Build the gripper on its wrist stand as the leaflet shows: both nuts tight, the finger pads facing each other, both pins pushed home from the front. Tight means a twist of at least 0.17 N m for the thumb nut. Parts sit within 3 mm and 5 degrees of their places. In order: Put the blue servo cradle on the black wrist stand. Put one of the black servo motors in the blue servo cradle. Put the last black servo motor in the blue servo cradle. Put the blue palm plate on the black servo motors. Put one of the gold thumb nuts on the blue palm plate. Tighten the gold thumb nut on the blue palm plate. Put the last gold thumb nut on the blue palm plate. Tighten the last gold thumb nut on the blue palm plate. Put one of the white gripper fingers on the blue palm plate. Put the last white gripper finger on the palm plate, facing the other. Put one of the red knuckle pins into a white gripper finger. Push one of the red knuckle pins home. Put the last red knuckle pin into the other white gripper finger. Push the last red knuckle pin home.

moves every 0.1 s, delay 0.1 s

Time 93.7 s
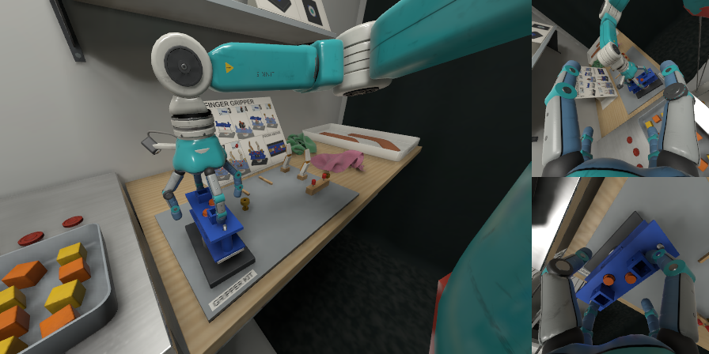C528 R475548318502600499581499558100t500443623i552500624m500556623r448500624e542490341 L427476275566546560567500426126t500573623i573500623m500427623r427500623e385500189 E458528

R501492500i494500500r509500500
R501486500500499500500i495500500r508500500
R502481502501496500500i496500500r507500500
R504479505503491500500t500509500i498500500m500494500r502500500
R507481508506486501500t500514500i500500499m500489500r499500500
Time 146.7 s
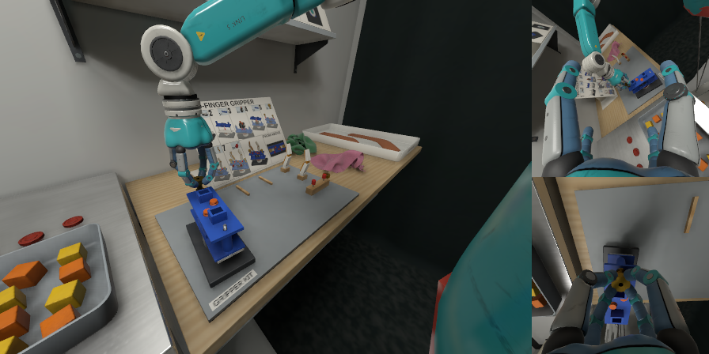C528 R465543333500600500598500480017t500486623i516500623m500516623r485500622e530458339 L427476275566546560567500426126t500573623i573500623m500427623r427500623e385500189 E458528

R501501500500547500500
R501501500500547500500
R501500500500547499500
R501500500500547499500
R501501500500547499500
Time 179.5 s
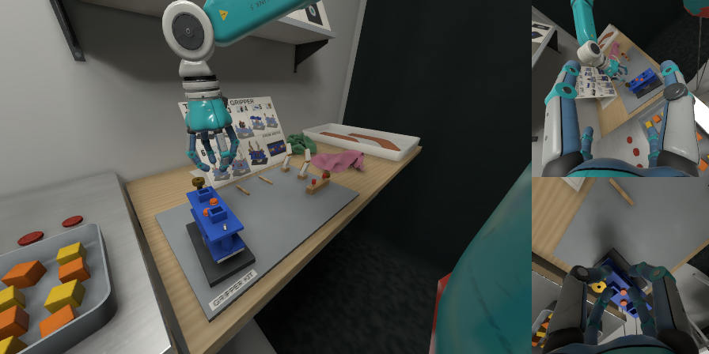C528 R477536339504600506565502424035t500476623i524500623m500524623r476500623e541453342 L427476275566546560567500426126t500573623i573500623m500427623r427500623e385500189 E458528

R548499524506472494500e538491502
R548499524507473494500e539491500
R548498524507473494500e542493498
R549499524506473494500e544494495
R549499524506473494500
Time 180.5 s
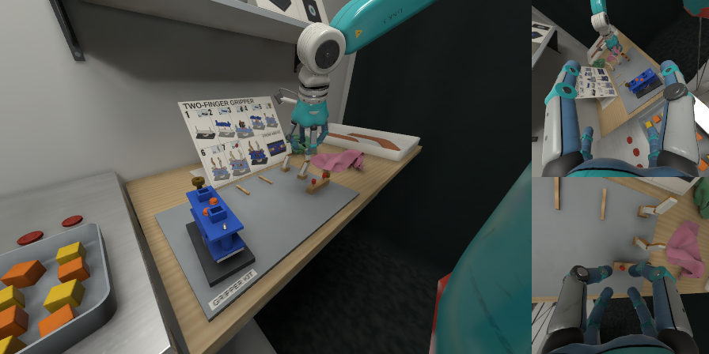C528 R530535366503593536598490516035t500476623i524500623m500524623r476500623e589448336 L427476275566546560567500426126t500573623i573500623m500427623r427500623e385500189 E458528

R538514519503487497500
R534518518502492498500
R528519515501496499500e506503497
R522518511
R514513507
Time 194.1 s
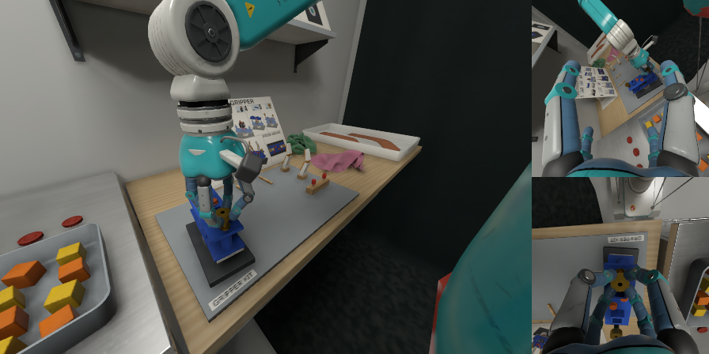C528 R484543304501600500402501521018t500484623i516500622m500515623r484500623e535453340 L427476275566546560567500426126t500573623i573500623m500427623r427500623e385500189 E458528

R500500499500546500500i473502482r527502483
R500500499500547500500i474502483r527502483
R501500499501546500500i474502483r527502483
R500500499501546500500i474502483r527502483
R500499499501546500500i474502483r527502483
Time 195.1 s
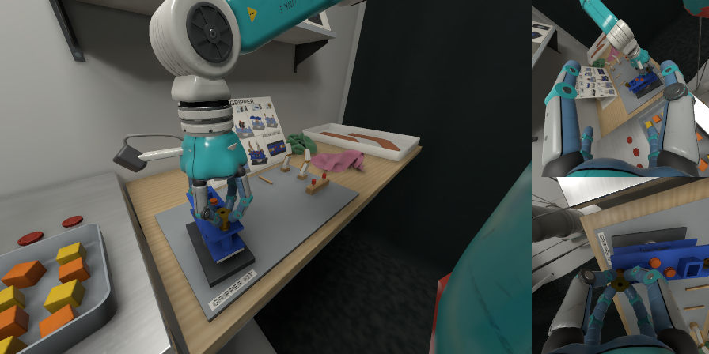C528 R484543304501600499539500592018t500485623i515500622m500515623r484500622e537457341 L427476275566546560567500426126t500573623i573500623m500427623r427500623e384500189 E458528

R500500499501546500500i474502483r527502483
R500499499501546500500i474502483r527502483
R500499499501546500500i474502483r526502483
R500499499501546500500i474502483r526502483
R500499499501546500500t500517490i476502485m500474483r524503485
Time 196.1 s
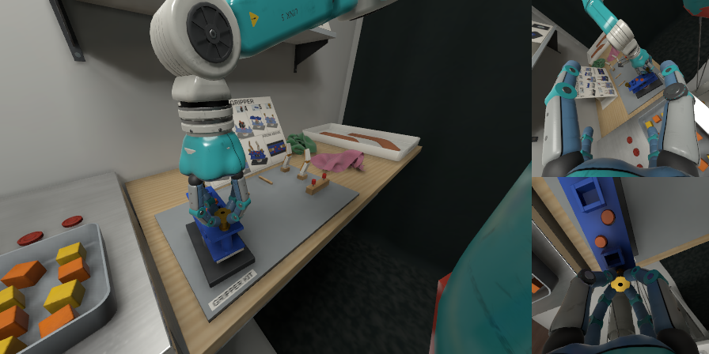C528 R484543304501600499584499445018t500485623i515500622m500515623r485500622e538461342 L427476275566546560567500426126t500573623i573500623m500427623r427500623e385500189 E458528

R500500499501546500500i473503482r526503483
R500500499501546500500i473503482r526503483
R500499499500546500500i473503482r526503483
R500500499500546500500i473503482r526503483
R500500499500546500500i473503482r526503483
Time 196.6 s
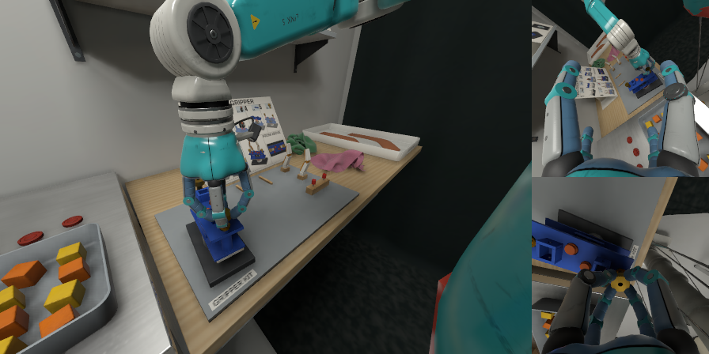C528 R484543304500600500512500401018t500484623i516500622m500515623r485500622e539464343 L427476275566546560567500426126t500573623i573500623m500427623r427500623e385500189 E458528

R500500499500546500500i473503482r526503483
R500500499500545500500i473503482r526503483
R500500499500531500500i473503482r526503483
R500500499500512500500i473503482r526503483
Ri473503482r526503483
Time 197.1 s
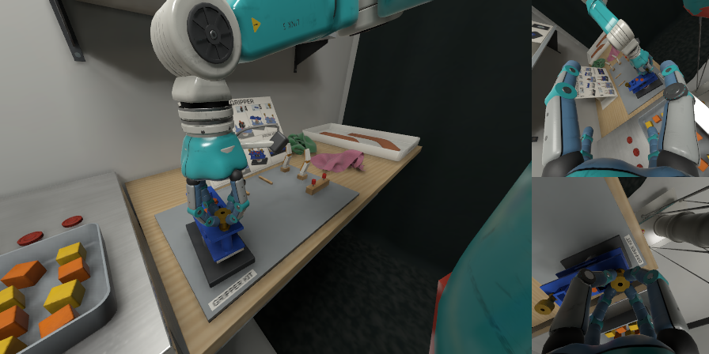C528 R484543304500600499444500417018t500484623i515500622m500515622r485500622e540467343 L427476275566546560567500426126t500573623i573500623m500427623r427500623e384500189 E458528

Ri473503482r526503483
R500499499500500500500t500516491i477502486m500476485r523502487
R500499499500498500500t500507497i489501495m500489495r510501495
R500499499500496500500t500499500i501500500m500501500r499500500
R501499499500495500500t500498500i502500500m500502500r498500500
R501498499500493500500t500497500i503500500m500503500r497500500
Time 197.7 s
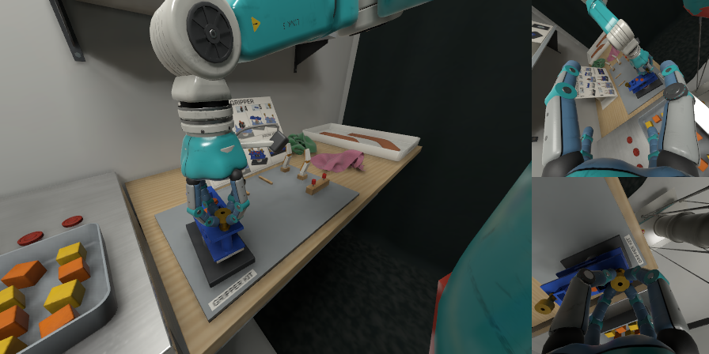C528 R484543304500600500446500416021t500483623i517500623m500517623r483500623e540467343 L427476275566546560567500426126t500573623i573500623m500427623r427500623e385500189 E458528

R500497500500478500500t500497500i503500500m500503500r497500500
R500496500500458500500
R501497499500446500500
R501498499499443500500m500502500e498494499
R501499500499442500500t500499500i501500500m500502500r499500500
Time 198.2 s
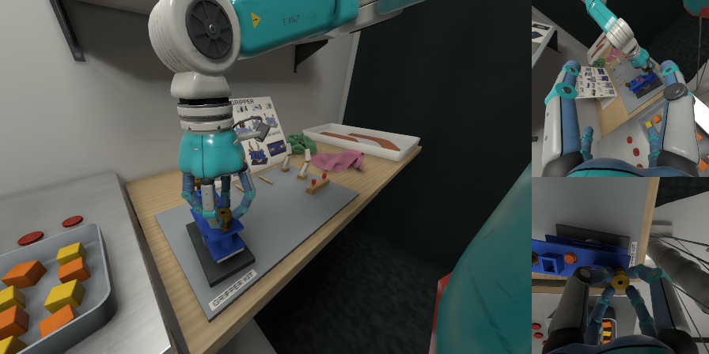C528 R484542304501600500511500401028t500479623i520500623m500520623r480500623e540466343 L427476275566546560567500426126t500573623i573500623m500427623r427500623e385500189 E458528

R501499500500442500500i502500500r498500500
R501499499500442500500
R500498499499441500500m500501500e498495499
R500499499499441500500
R501499500500441500500
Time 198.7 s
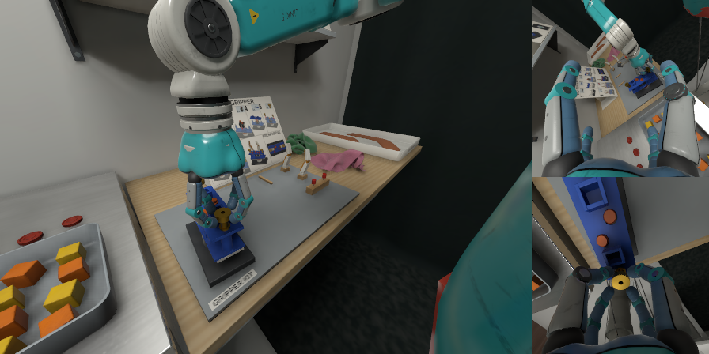C528 R484542304501600499594499465030t500478623i522500623m500522623r478500623e539463343 L427476275566546560567500426126t500573623i573500623m500427623r427500623e385500189 E458528

R501499499499441500500
R501498499499441500500e498495499
R500498499499442500500
R500499499499442500500
R501500500499442500500
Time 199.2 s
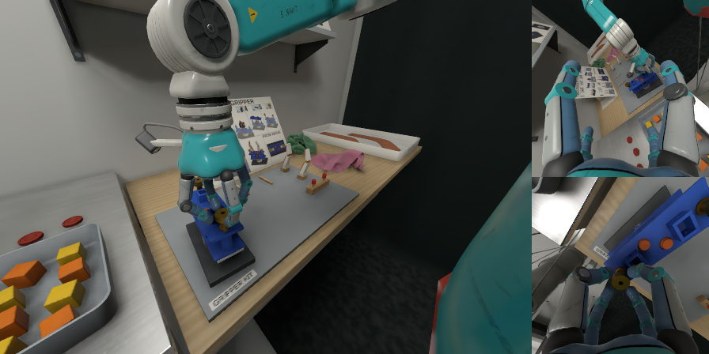C528 R484542304501600500572499569031t500478623i522500623m500522623r478500623e538461342 L427476275566546560567500426126t500573623i573500623m500427623r427500623e385500189 E458528

R501499500499441501500e499496499
R501498499499441501500
R500498499500441500500
R501499499500441500500
R501499500499442500500e499497499
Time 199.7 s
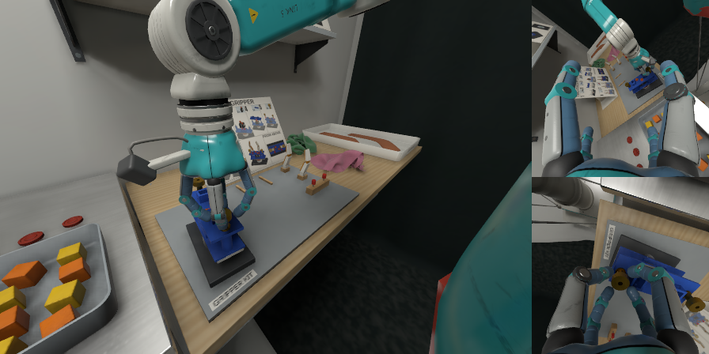C528 R484542304501600500470500595031t500478623i522500623m500522623r478500623e538460342 L427476275566546560567500426126t500573623i573500623m500427623r427500623e385500189 E458528

R501499500499441500500
R500498499499441500500
R500499499499443500500
R500501499500445500500t500503500i498500500m500498500r502500500e497499499
R501501499500444500500t500505500i495500500m500495500r504500500
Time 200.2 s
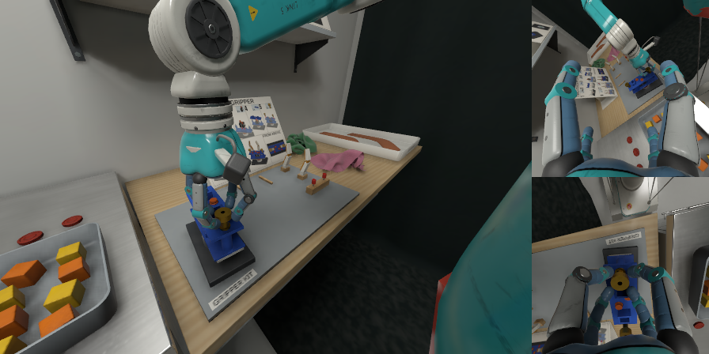C528 R484542304501600499401501516031t500478623i522500623m500522623r478500623e538459342 L427476275566546560567500426126t500573623i573500623m500427623r427500623e385500189 E458528

R501500499499446500500t500505500e498496499
R501499500499464500500t500505500i495500500m500495500r504500500
R500499500500486500500t500500499i495500500m500495500r505500500
Ri495500500m500499500r501500500
Rt500507497i492500497m500491496r508500497
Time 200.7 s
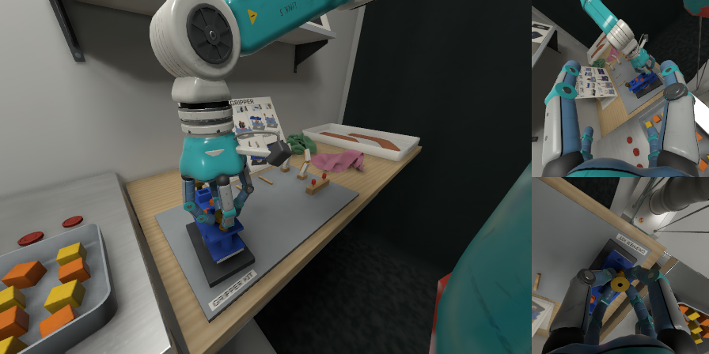C528 R484543304501600499412501453023t500482624i517500624m500518624r482500624e537458342 L427476275566546560567500426126t500573623i573500623m500427623r427500623e385500189 E458528

R500499499500502500500t500516493i482500490m500482490r518500490
R500499500501519500500t500517492i480500487m500479488r520500488
R500498500501540500500i481500488
R500498499501551501500r519500490
R500498499501554501500i481500489
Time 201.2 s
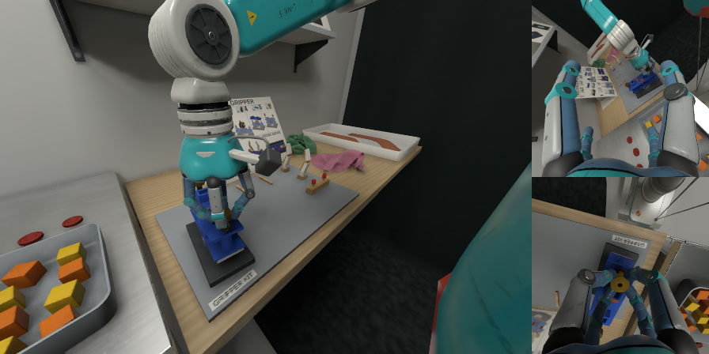C528 R484543304501600500400501492019t500484623i515500622m500516623r483500622e537459342 L427476275566546560567500426126t500573623i573500623m500427623r427500623e385500189 E458528

R500498500500555500500t500516492i480500488m500480488r520500489e502500501
R500498500500554500500
R500498499501554500500t500516491m500479487r521500488
R501498499501554500500t500517491i479500487m500478487
R501498499501555500500i478499487r522499487
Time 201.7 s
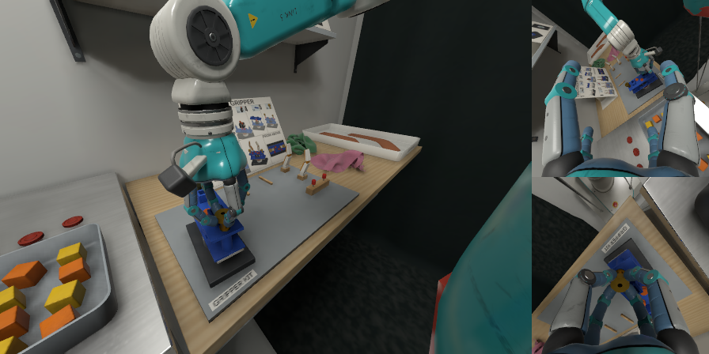C528 R484543304501600499442501581019t500484623i515500622m500516623r483500622e538460342 L427476275566546560567500426126t500573623i573500623m500427623r427500623e385500189 E458528

R501498499501554500500m500477486e500500500
R501498499501555500500t500517490i477499486r523499486
R501498499501554500500t500518490m500476485r523499486
R501497499501555500500i476499485
R501497499501554500500m500475484r524499485
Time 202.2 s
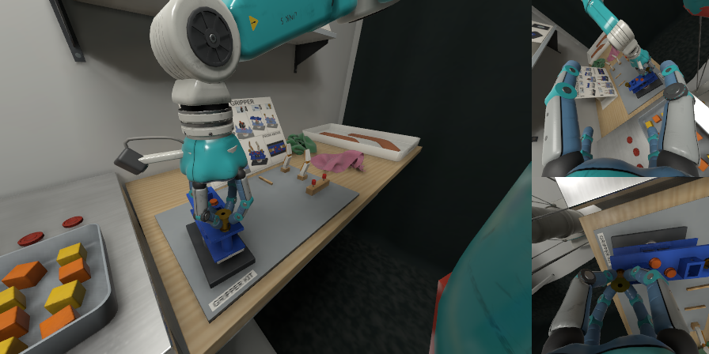C528 R484544304501600500541500591018t500484623i515500622m500516623r484500622e538462342 L427476275566546560567500426126t500573623i573500623m500427623r427500623e385500189 E458528

R501498499501554500500t500519489i475499484e500499500
R501497499501554500500i475499484m500474484r525499484
R501497499501554500500i475499483m500474483r525499484
R501497499501555500500i474499483r526499484
R500497499501555500500
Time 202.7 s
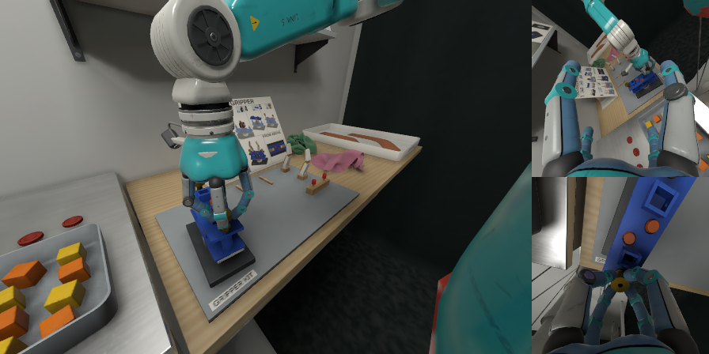C528 R484543304501600500599499512018t500484623i515500622m500516623r484500622e539463343 L427476275566546560567500426126t500573623i573500623m500427623r427500623e385500189 E458528

R500497499501555500500
R500497499501555500500e500502500
R500497499500555500500
R500497499500554500500
R500497499501554500500e500501500
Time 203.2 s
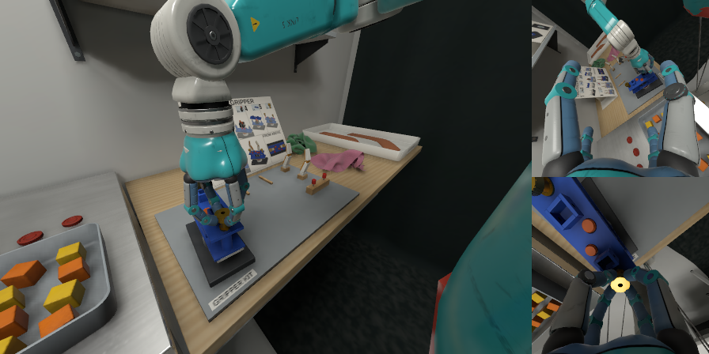C528 R485543304501600499561499421018t500485623i515500622m500516623r484500622e540465343 L427476275566546560567500426126t500573623i573500623m500427623r427500623e385500189 E458528

R500497499501555500500
R500497499501555500500
R500497499501554500500
R500497499501553500500e500502500
R500497499500536500500
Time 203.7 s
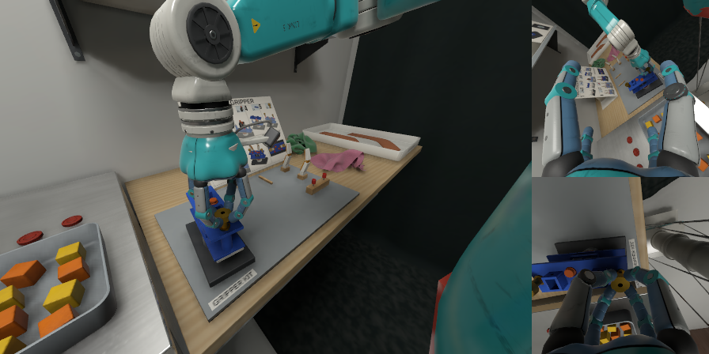C528 R485543304501600500464500407018t500485623i515500622m500516623r484500622e540467343 L427476275566546560567500426126t500573623i573500623m500427623r427500623e384500189 E458528

R500497499500515500500
hold
hold
R500497499500497500500t500517491i477499486m500477486r522499487
R500496499500496500500t500507496i490500495m500490495r510500495
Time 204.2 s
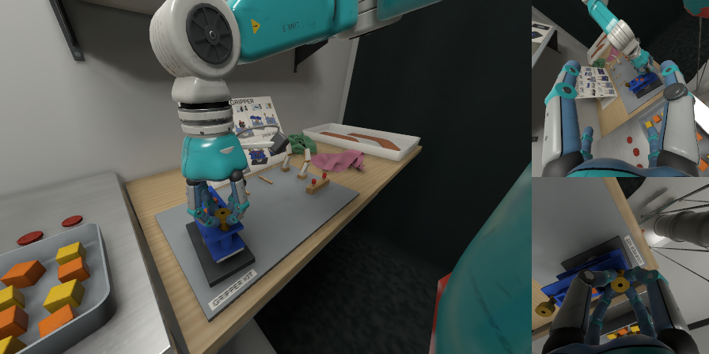C528 R485543304501600500444500417018t500484623i515500622m500516623r484500622e540468343 L427476275566546560567500426126t500573623i573500623m500427623r427500623e385500189 E458528

R500495500500496500500t500499500i501500500m500501500r499500500
R500495500500492500500t500498500i502500500m500502500r498500500
R500494500500474501500t500497500i502500500m500503500r497500500
R500495499499455500500t500497500i503500500m500503500r496500500
R501498499499445500500t500497500i502500499m500503500r497500500e498494499
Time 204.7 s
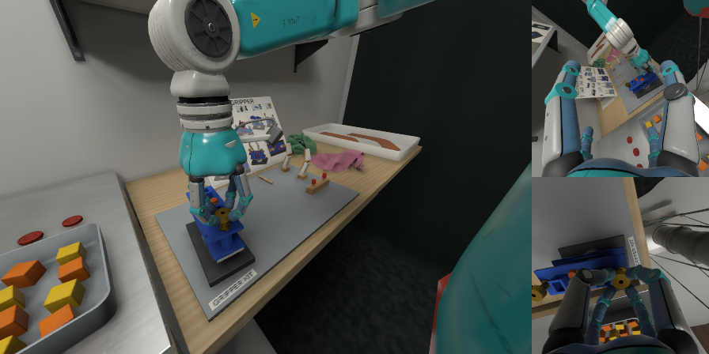C528 R484542304500600500472500404024t500481623i519500623m500518623r482500622e540467343 L427476275566546560567500426126t500573623i573500623m500427623r427500623e385500189 E458528

R501500499499442500500
R501499500500441500500
R501499499500441500500t500499500i501500500m500501500
R501499499499441500500r499500501e498495499
R501499499499441500500t500499500i501500501m500501500
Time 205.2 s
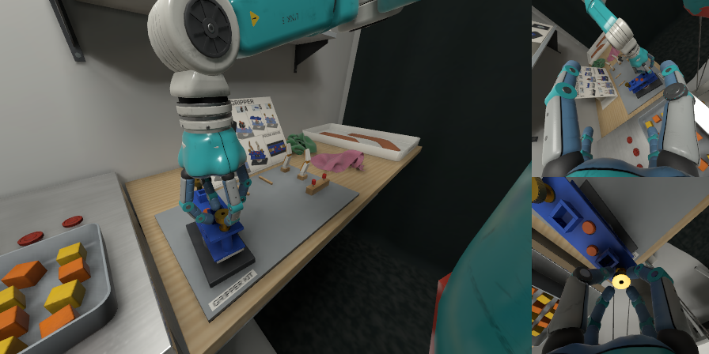C528 R484542304501600500573499431029t500479623i521500622m500521623r479500622e540465343 L427476275566546560567500426126t500573623i573500623m500427623r427500623e385500189 E458528

R501498500500442500500i501500501
R501498500500441500500
R501499499499441500500e498496499
R500499499499441500500
R500499499499442500500
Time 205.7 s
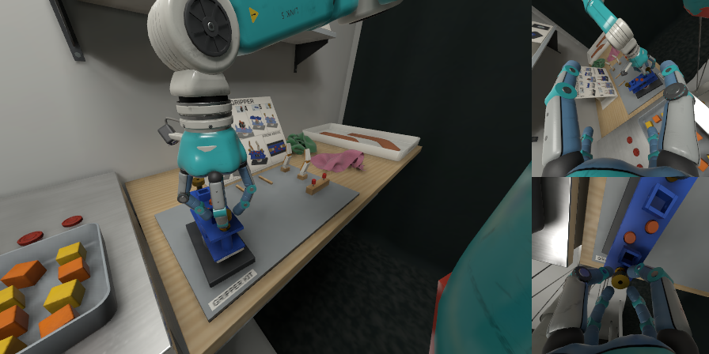C528 R484542304501600500593499536031t500478623i522500623m500522623r478500623e539463343 L427476275566546560567500426126t500573623i573500623m500427623r427500623e385500189 E458528

R501499499499442500500
R501499499499441500500e498496499
R501498500499441500500
R500498500499441500500
R501499499499441500500
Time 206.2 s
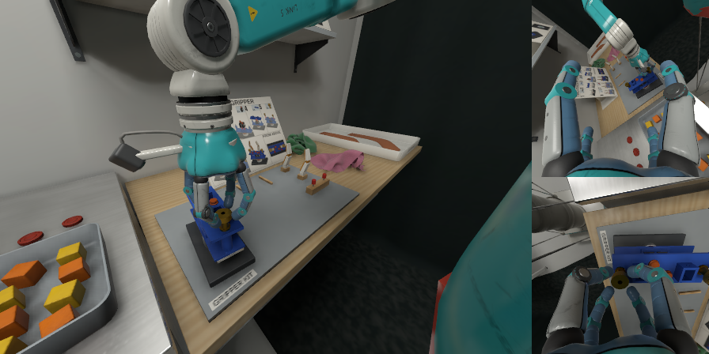C528 R484542304501600500510500600031t500478623i522500623m500522623r478500623e539461342 L427476275566546560567500426126t500573623i573500623m500427623r427500623e385500189 E458528

R501499499499441500500e498497499
R501499499499442500500
R500498499499441501500
R500499499499441501500e500497500
R501500500500443500500
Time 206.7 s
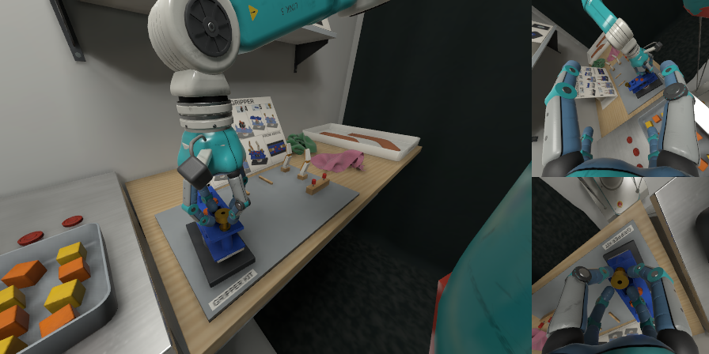C528 R484542304501600499415501552031t500478623i522500623m500522623r478500623e538460342 L427476275566546560567500426126t500573623i573500623m500427623r427500623e385500189 E458528

R501500500500444500500t500504500i495500500m500496500r505500500
R500500499499445500500t500505500m500495500r506500500
R500499499499449500500t500505500i494500500e498497499
R501499499500468500500t500505500i494500500m500495500r506500500
R500498499500488500500t500499500i494500500m500495500r506500500
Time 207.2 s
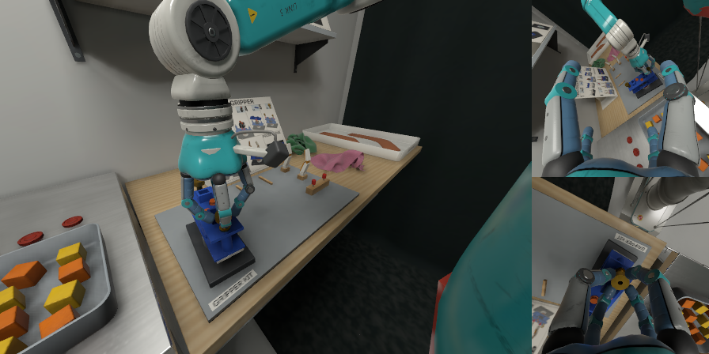C528 R484542304501600499409500457023t500482623i518500624m500518623r483500624e538459342 L427476275566546560567500426126t500573623i573500623m500427623r427500623e385500189 E458528

Rt500499500i499500499m500495500r502500499
Rt500506497i492500496m500494497r509500496
R501500500501504500500t500514493i481500489m500483490r519500489
R501499500501523500500t500521489i471500482m500474483r528500482
R501499499501544500500t500521488i470500480m500473481r529500480
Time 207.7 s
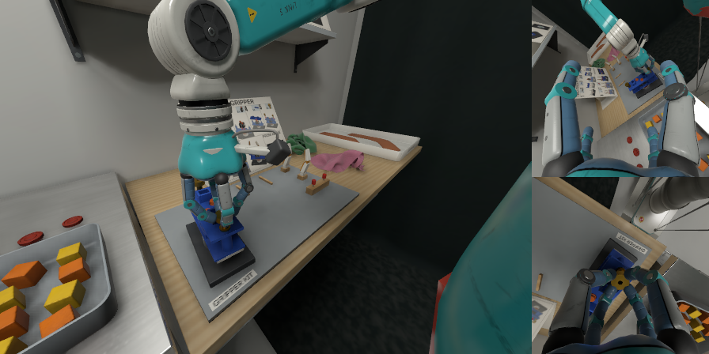C528 R484543304501600500409501459018t500484623i516500623m500515623r485500624e537459342 L427476275566546560567500426126t500573623i573500623m500427623r427500623e385500189 E458528

R500498499500553500500r529500480
R500498499500554500500t500519489e502501501
R500498499501554500500m500474482
R500498499501555500500
R500498499501555500500
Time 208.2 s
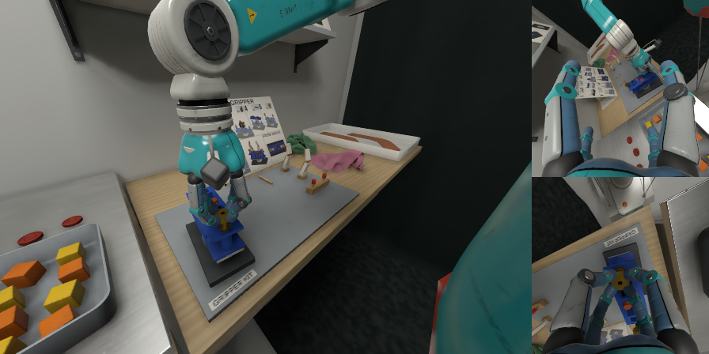C528 R484542304501600500416501555017t500484623i515500623m500515622r485500623e538460342 L427476275566546560567500426126t500573623i573500623m500427623r427500623e385500189 E458528

R500498499501554500500e500500500
R500498499501554500500
R500498499501554501500
R500498499501554501500
R500498499501555500500
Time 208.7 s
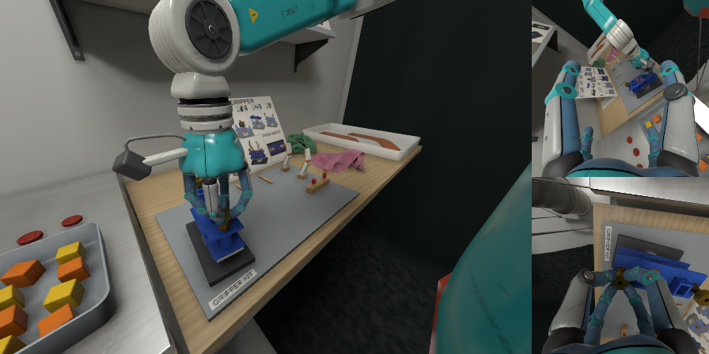C528 R484542304501600499504501600017t500484623i515500623m500515622r485500623e539461342 L427475275566546560567500426126t500573623i573500623m500427623r427500623e384500189 E458528

R500498499501555500500
R500498499501554500500e500501500
R500498499501554500500
R499498499501554500500
R499498499501555500500
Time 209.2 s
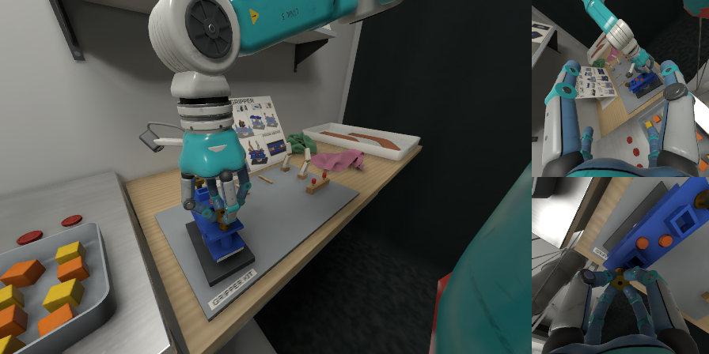C528 R484542304501600500588499547017t500484623i515500623m500515622r485500623e539463343 L427475275566546560567500426126t500573623i573500623m500427623r427500623e384500189 E458528

R500497500501554500500i471501481r529501480e500500500
R500497500501554500500i471501481r529501480
R500498500501554500500i471502481r529502480
R500498500501555500500i471502481r529502480
R500497500501555500500i471502481m500474483r529502480
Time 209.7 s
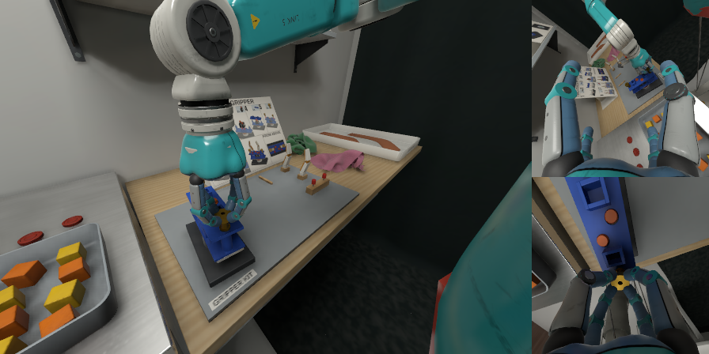C528 R484543304501600499586499449017t500485623i515500623m500515623r485500623e540465343 L427476275566546560567500426126t500573623i573500623m500427623r427500623e384500189 E458528

R500497500501555500500i471502481r529502480e500500500
R500498500501554500500i471502481r529502480
R500498500501554500500i471502480r529502480
R500497500501555500500i471502480r529502480
R500497500500554500500i471502480r529502480e501501500
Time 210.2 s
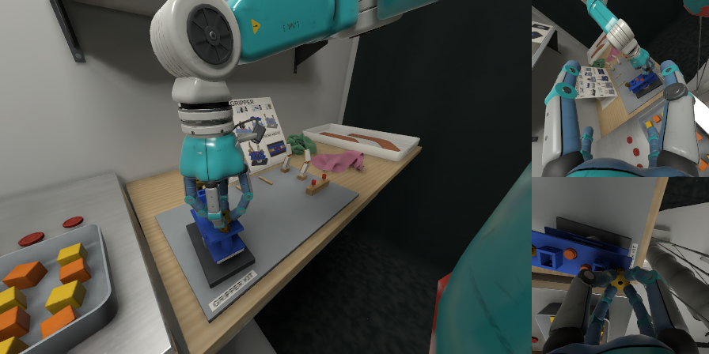C528 R484543304501600500499500400017t500485623i515500623m500515623r485500623e540467343 L427476275566546560567500426126t500573623i573500623m500427623r427500623e385500189 E458528

R500497500500550500500i471502480r529502480
R500497500501531500500i471502480r529502480
R500497500501511500500i471503480r529503480
R500497500500502500500i471503480r529503480
Ri471503480r529503480
